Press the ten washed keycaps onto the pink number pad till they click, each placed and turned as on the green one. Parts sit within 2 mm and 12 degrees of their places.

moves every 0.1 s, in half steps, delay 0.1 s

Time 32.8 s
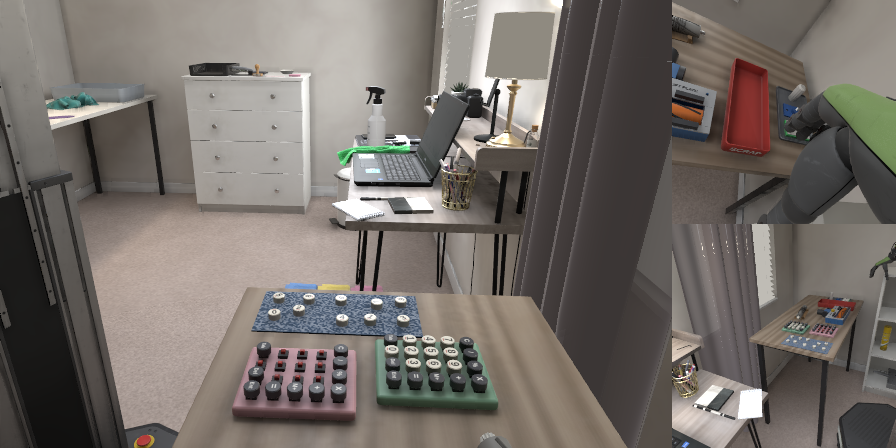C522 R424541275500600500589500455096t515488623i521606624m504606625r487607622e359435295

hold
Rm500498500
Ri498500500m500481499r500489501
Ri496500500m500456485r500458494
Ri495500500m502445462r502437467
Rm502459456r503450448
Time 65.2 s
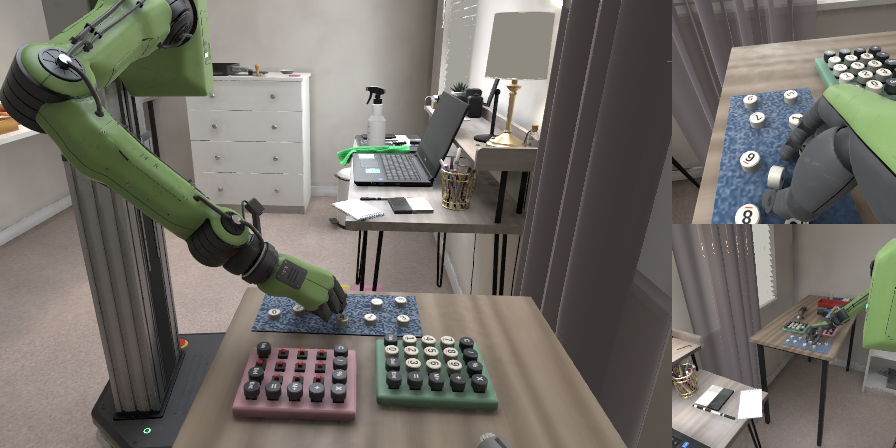C522 R496602421526581553590500456019t515523624i515571626m506543574r490540566e408514408

R498462502e498462502
R498476502e498476502
hold
hold
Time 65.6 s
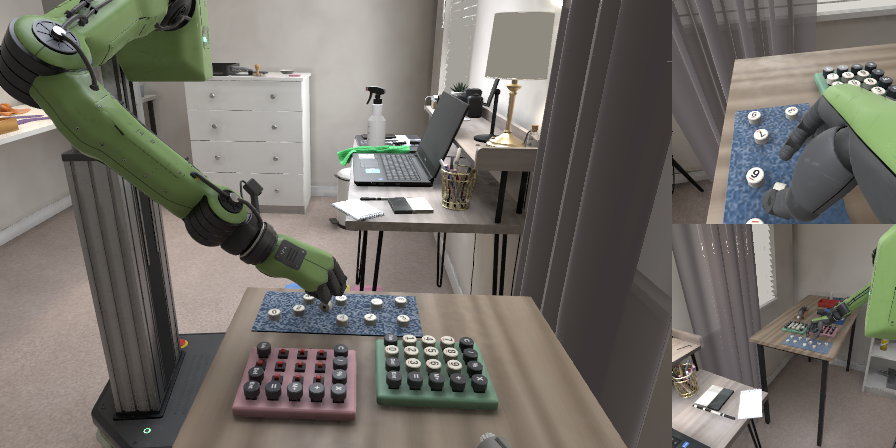C522 R496596422526581553590500456019t515523624i515571626m506543574r490540566e408509408

hold
hold
hold
R503494503489498506500t500503500i500495499
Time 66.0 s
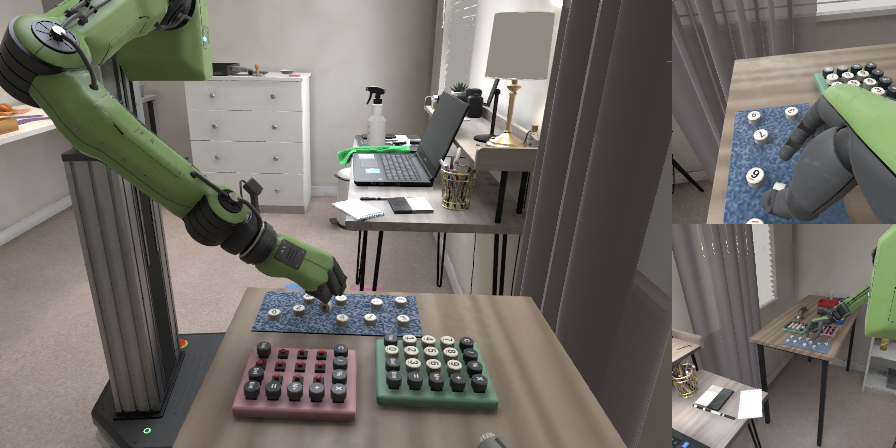C522 R496596421526581553590500456019t515523624i515571626m506543574r490540566e408509408

R507490506477498513500t501505499i501493498m500500498r500500498
R509484508465496519500t500502499i500496499m500500501r500500501
R508480510459496520500t500500501i500501500r500500501
R506476511455496519500t499499501
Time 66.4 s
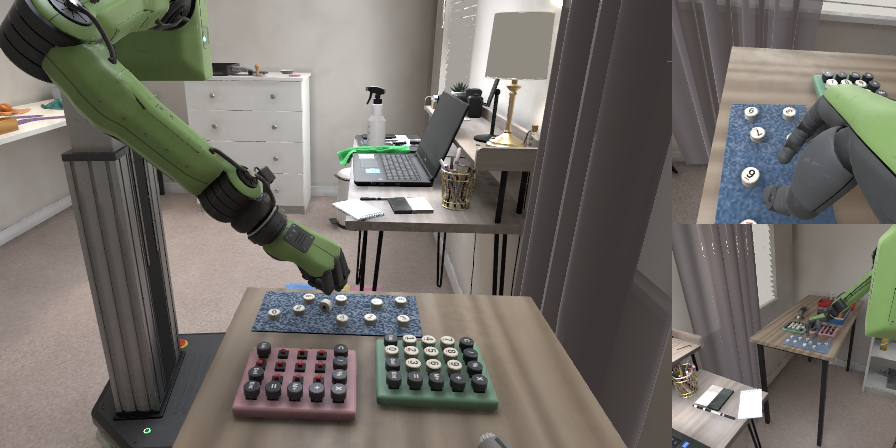C522 R497594422516592536591501458013t515526624i516566625m506543573r490540565e414501406

R502474511451496518500t500499500
R498474508452494516500
R498476508456494513500
R498480508461496510500
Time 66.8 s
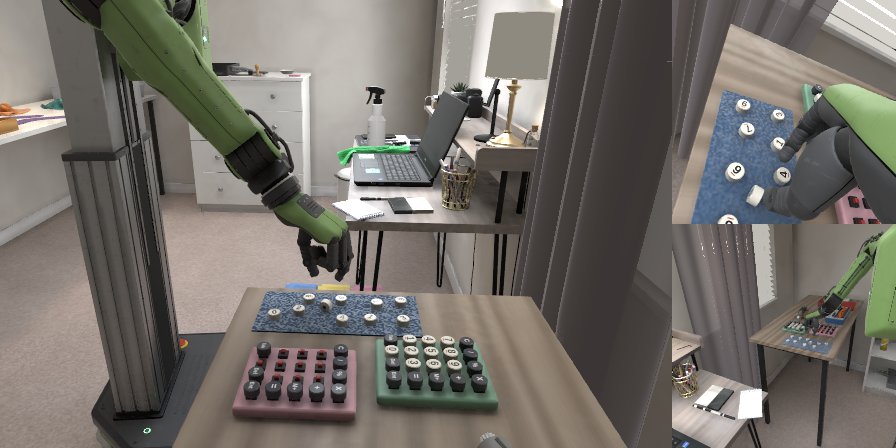C522 R497588423503600499592497462016t515525624i516568625m506543574r490540566e436482406

R499484506468496505500
R499492504481498502500
hold
hold
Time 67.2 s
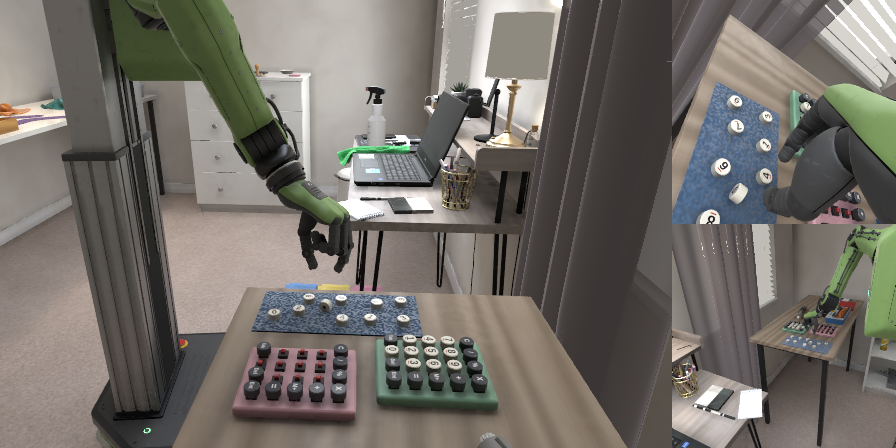C522 R496586423500599484593494464016t515525624i516568625m506543574r490540566e448477410

hold
hold
hold
R500510502e502510500
R500528500e502526500
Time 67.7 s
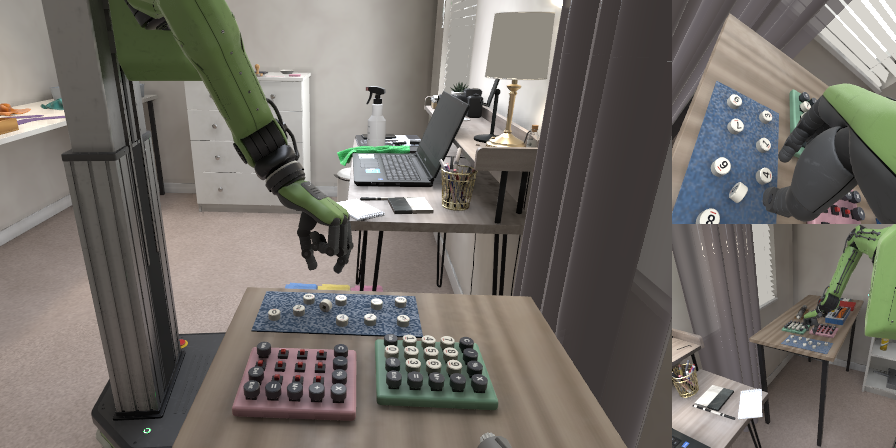C522 R496586423500599484593494464016t515525624i516568625m506543574r490540566e449478410

R500542500e502540500
R500546500e500544500
R500538502e498538500
R500524502e498522500
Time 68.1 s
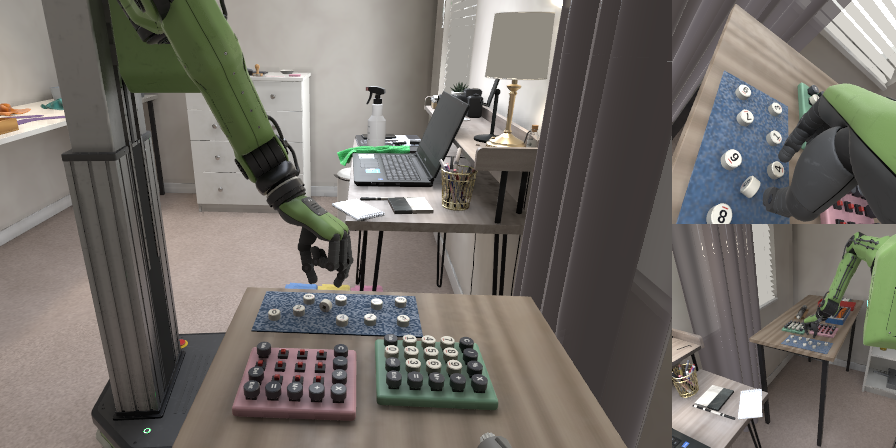C522 R496594423500599484593494464016t515525624i516568625m506543574r490540566e449484410

Re500508500
hold
hold
hold
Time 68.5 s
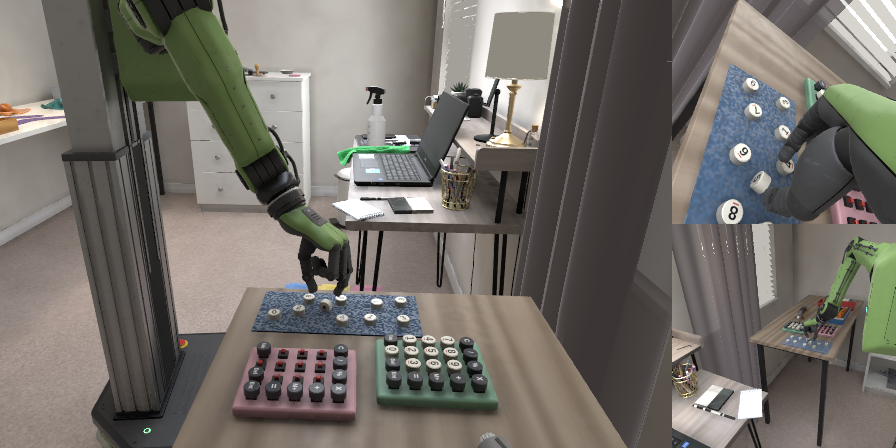C522 R496597423500599484593494464016t515525624i516568625m506543574r490540566e449488410

hold
R500504500
R500516500e500516500
R500532500e496534499
R500538500e496540499
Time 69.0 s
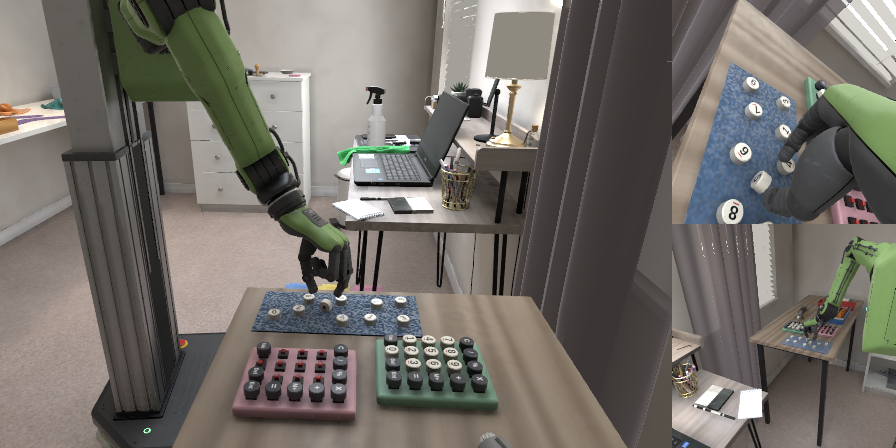C522 R496599423500599484593494464016t515525624i516568625m506543574r490540566e449491410

R500530500e500530500
R500514502
hold
hold
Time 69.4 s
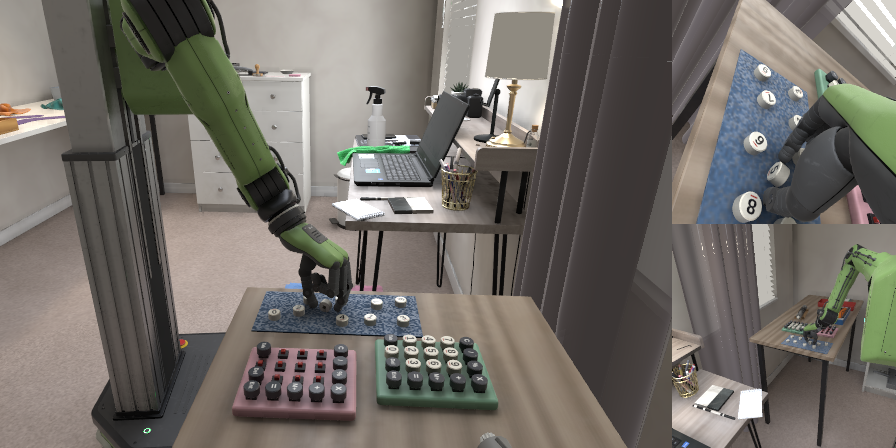C522 R496604423500599484593494464016t515525624i516568625m506543574r490540566e449495410

R500500498500500500500
hold
Rt500503500i499497500
Rt500507500i500493500
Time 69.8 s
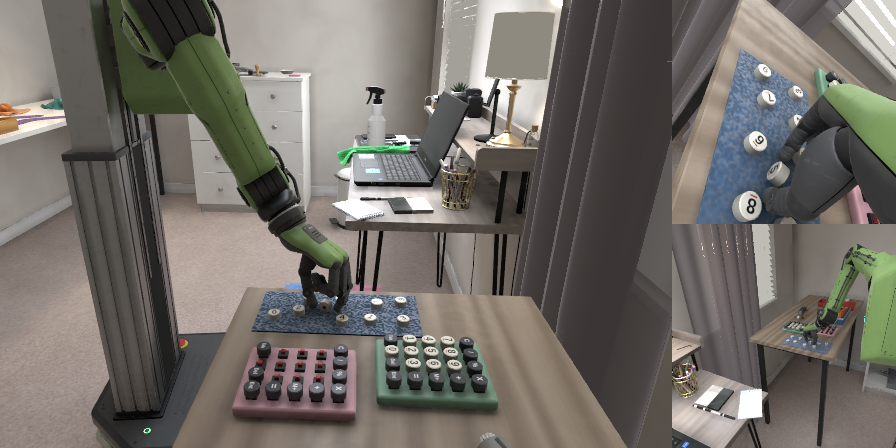C522 R496604423500599484593494464016t515525624i516568625m506543574r490540566e449495410

Rt500504500i500497500m500500499r500500499
Rt500501500i500498500m500501500r500499500
Rt500503500i500496500
hold
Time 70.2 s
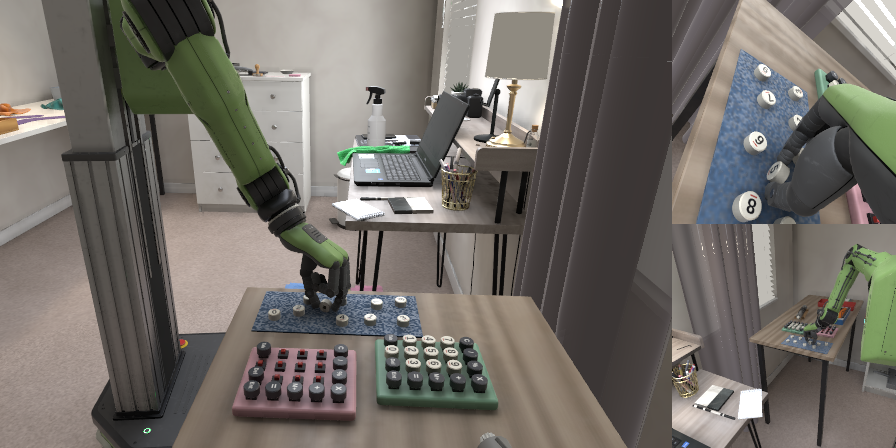C522 R496604423500599484593494464009t515530624i515564625m506543574r490540566e449495410

Ri500496500r500501500
Ri500497499
Rt500506498i501493497m500500497r500500498
Rr500500497
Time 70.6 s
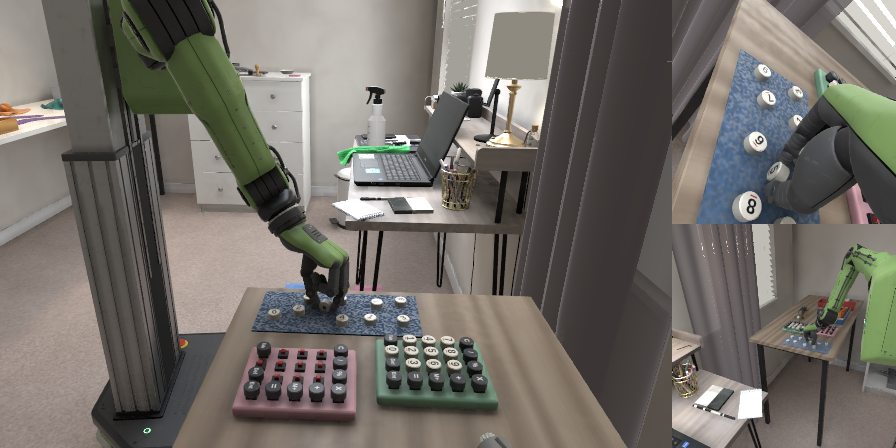C522 R496604423500599484593494464008t515531624i515562626m506544574r490540566e449495410

Rt501508498i501493498m500500497
Rm500500497r500500497
Rm500500497r500500497
Rm500500497
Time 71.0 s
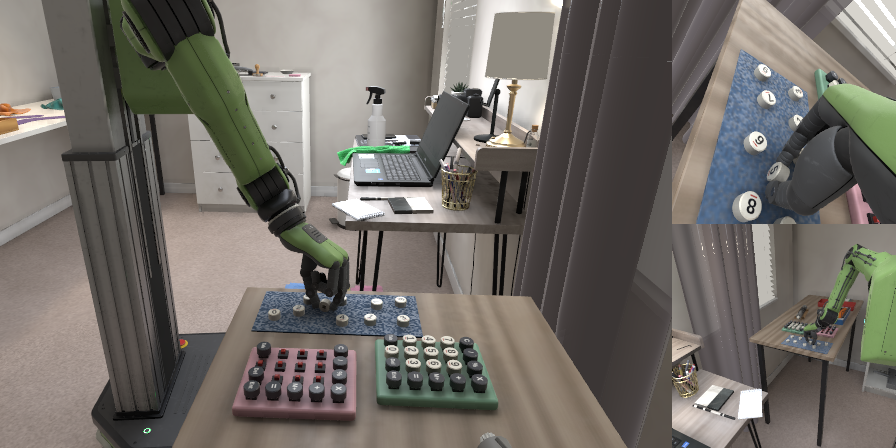C522 R496604423500599484593494464007t515531624i515562625m506544570r490540562e449495410

Rm500500497r500500497
hold
Rm500500497r500501498
R500498502
R500490502e500490500
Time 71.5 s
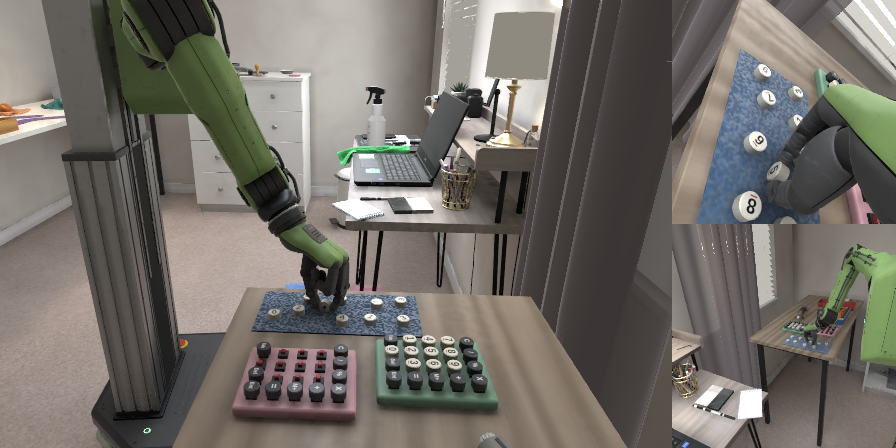C522 R496604423500599484593494464007t515531624i515562625m506544566r490541558e449495410

R500474500m500500499r500501499e500474500
R500464500e500462500
R500466500e500466500
R500480500e500480500
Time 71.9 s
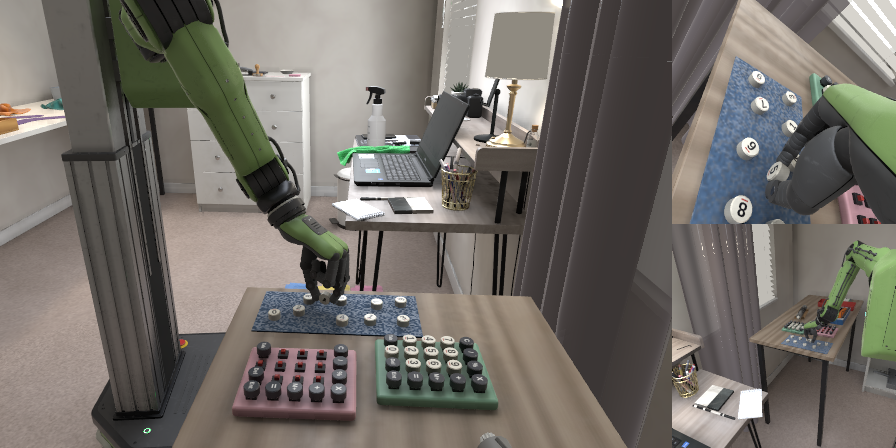C522 R496600423500599484593494464007t515531624i515562625m506545565r490542558e449490410

hold
hold
hold
hold
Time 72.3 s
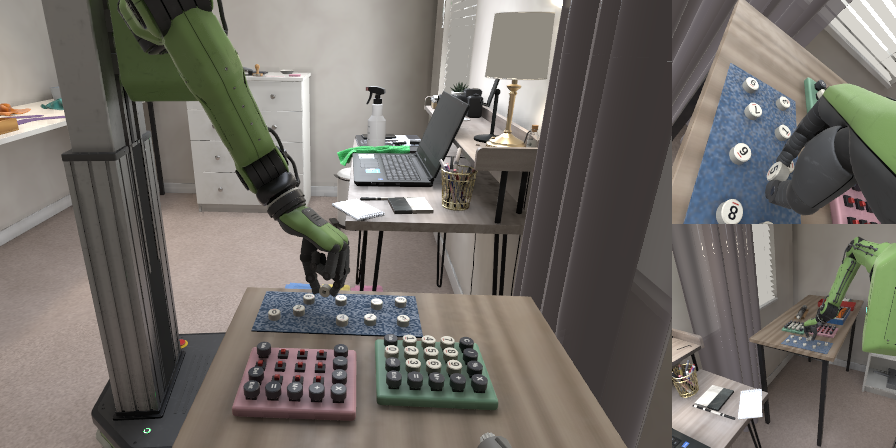C522 R496597423500599484593494464007t515531624i515562625m506545565r490542557e449488410

R509504498513496499500
R516510493527490498500
R519514490538486496500
R519512490544484493500
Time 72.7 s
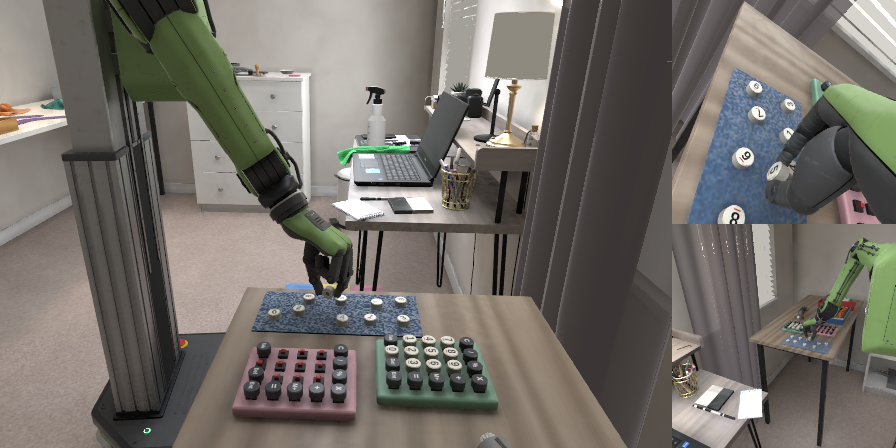C522 R498598423501600494594497467007t515531624i515562625m506545565r490542557e442490407

R515508489549484490500
R503500488551484491500
R491492486551484491500
R483484484547484490500
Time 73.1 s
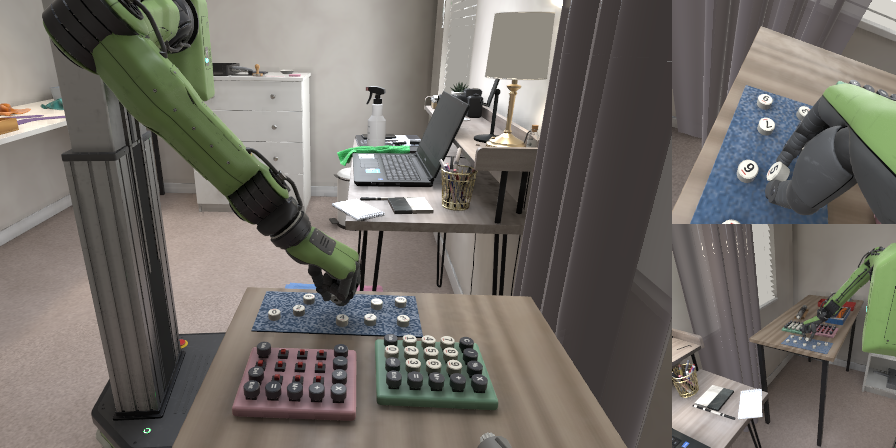C522 R501600421505594533598502479007t515531624i515562625m506545565r490542557e425501404

R478482487541488490500
R479482491532492493500
R489488496519496496500
hold
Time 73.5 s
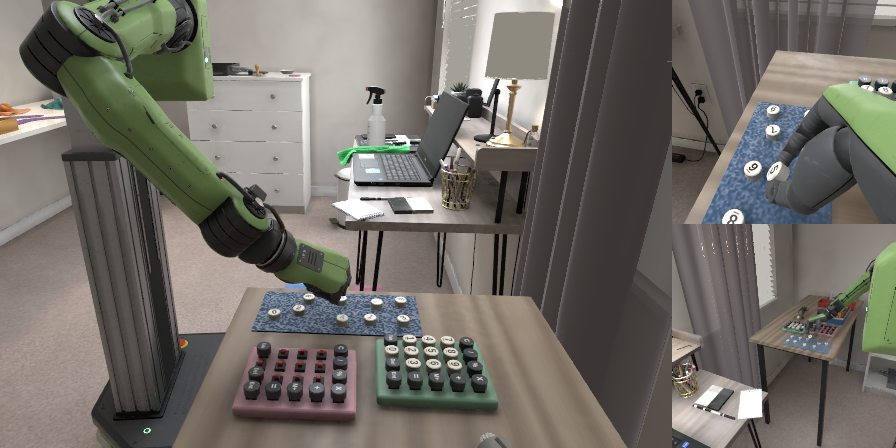C522 R497596419508582557599500487007t515531624i515562625m506544565r490542557e419506405

R500500502
hold
hold
hold
R500504500e502504500
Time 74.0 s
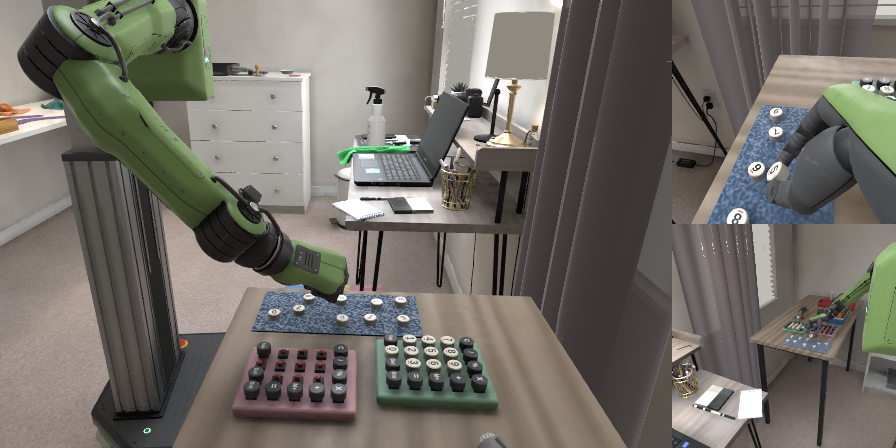C522 R496595419508581558599500487007t515531624i515562625m506544565r490542557e419507405

R500518500e502518500
R500532500e500534500
R502540500e500540500
R502538500e502538500
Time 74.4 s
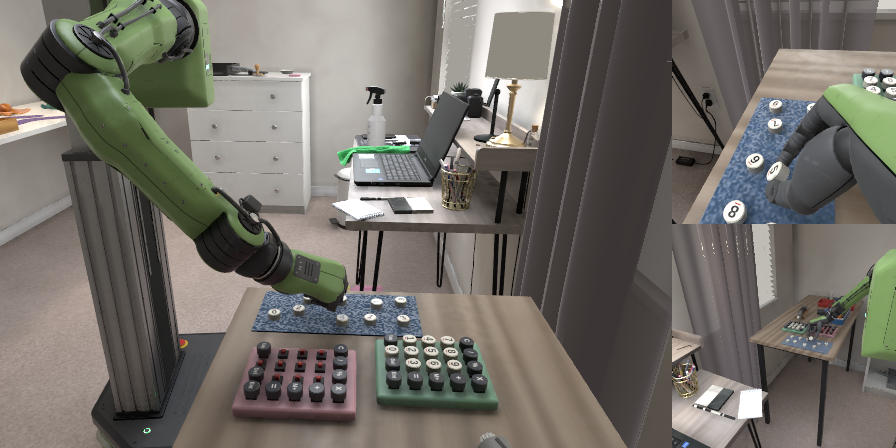C522 R496601419507581558599500487007t515531624i515562625m506544565r490542557e419513405

R502524500e502526500
hold
hold
hold
